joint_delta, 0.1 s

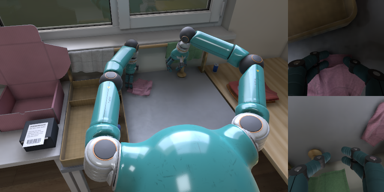R joints 126 65 -69 87 88 -87 -32, 652 -167 119, 32 8 -95, 8 99 11, 22, tips 0 -20 146, 12 19 147, -12 19 147. L joints 130 25 -83 27 -85 96 10, 691 76 18, -3 8 -100, 94 -34 -6, 28, tips 0 23 145, 12 -22 146, -12 -22 146. Torso joints 263. Base. Camera -224 179 721, 74 -15 -65, -20 -98 0

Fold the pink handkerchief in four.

R500499500499500500500501t500500500i500500500m500500500 L498490498481502509492480t500488496i500510497m500509497
